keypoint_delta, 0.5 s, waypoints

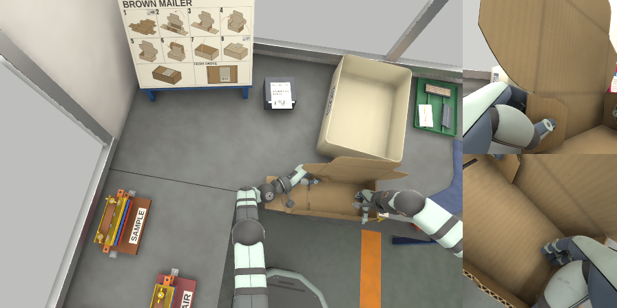R 438 970 136, -11 89 -44, 22 46 86, 81, tips 8 -14 100, 17 91 103, 3 92 103, -9 90 102. L 310 969 247, 93 35 -12, -28 44 -85, 0, tips 17 -36 102, 19 -52 106, 4 -45 104, -9 -39 101. Base. Camera 1827, 0 94 33, 100 0 0

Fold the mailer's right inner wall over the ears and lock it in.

R505506503460503521496497499t505501501i500501499m500500500r498499500 L498506500501501503499505495t492474485i496525488m501508495r500501500 B500500501
